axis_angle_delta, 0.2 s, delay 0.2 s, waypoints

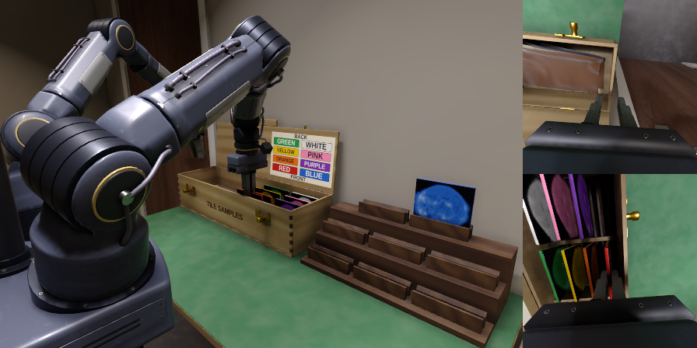R 526 56 124, 0 0 -100, -100 0 0, 6. L 585 414 187, 21 0 -98, 0 100 0, 28. Base. Camera -38 -610 412, 66 71 -25, 73 -68 -3

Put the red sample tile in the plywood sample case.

right position: 0.0 0.0 -1.0; rotation: 0.96 -0.20 0.20 0.2; gripper: 0.4
left position: 0.0 0.0 0.0; rotation: -0.46 -0.06 -0.89 0.6
base: 0.0 0.0 -0.1
